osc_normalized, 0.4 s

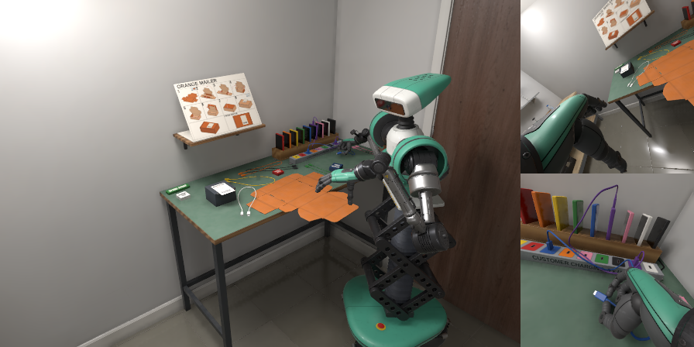R 190 -690 865, 45 11 -88, 45 -89 12, 1, tips 17 35 106, 19 58 108, 7 44 64, -10 42 57, -22 41 52. L 370 342 1124, 24 -13 -96, -84 46 -27, 96, tips 15 12 123, 21 -106 124, 4 -106 125, -13 -107 122, -28 -104 102. Base. Camera 552 1536 1763, 6 -91 -42, -100 -5 -4

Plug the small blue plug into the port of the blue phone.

[-0.013, 0.017, 0.217, 0.000, 0.000, 0.000, 1.00, 0.000, 0.000, 0.000, 0.000, 0.000, 0.000, 0.000, 0.000, 0.000, 0.000, 0.000, 0.000, 0.000, 0.000, 0.000, 0.000, 0.000, 0.000, 0.000, 0.000, 0.000, -1.00, 0.000, 0.000, 0.000, 0.000, 0.000, 0.000, 0.000, 0.000, 0.000, 0.000, 0.000, 0.000, 0.000, 0.000, 0.000, 0.000, 0.000, 0.000]
